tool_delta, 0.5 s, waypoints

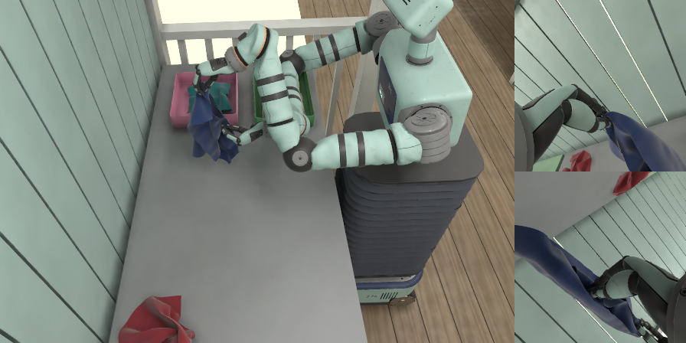R -108 832 873, -84 1 54, -54 8 -84, 0, tips 12 34 106, 17 43 106, 2 42 106. L -159 668 851, -39 92 8, 87 34 35, 0, tips 12 -31 105, 18 -42 105, 3 -40 107. Base. Camera 1067, -1 76 65, 100 2 0

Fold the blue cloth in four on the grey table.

R481450504485532490500t502517494i499489495m501495497 L482508508493507505500t501485494i500509497m501506497 B500500500
